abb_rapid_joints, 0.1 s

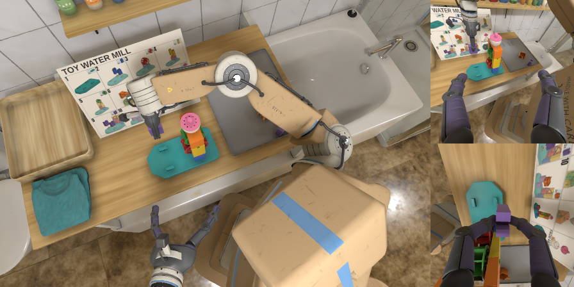R joints 119 7 -128 63 -67 39 -166, 511 -186 1026, 6 5 -100, 67 -74 0, 15, tips 0 -15 145, 0 16 146. L joints 99 32 -40 144 -74 5 -115, 275 16 1214, 25 -82 -52, -89 -40 21, 126, tips 0 75 146, 0 -74 147. Torso joints 505. Base. Camera 185 41 1880, 14 -29 -95, -90 -43 0
T_ROB_R: MoveAbsJ [119.5,6.8,-127.5,62.7,-67.2,39.0,-165.6], vmax, fine, tool0;
T_ROB_R: g_MoveTo 14.8;
T_ROB_R: Set_thumb [0.0,-15.2,144.7];
T_ROB_R: Set_index [0.0,16.1,145.6];
T_ROB_L: MoveAbsJ [98.5,31.8,-40.2,143.5,-73.8,5.2,-115.1], vmax, fine, tool0;
T_ROB_L: g_MoveTo 126.1;
T_ROB_L: Set_thumb [0.0,74.6,146.0];
T_ROB_L: Set_index [0.0,-74.1,146.5];
Set_torso [505.3];
Set_base [0.0,0.0,0.0];

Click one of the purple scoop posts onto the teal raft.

T_ROB_R: MoveAbsJ [114.5,6.3,-126.7,65.4,-63.0,33.8,-164.9], vmax, fine, tool0;
T_ROB_R: g_MoveTo 0.2;
T_ROB_R: Set_thumb [0.0,15.7,126.4];
T_ROB_R: Set_index [0.0,-27.6,115.3];
T_ROB_L: MoveAbsJ [98.5,31.8,-40.1,143.6,-73.7,5.2,-115.1], vmax, fine, tool0;
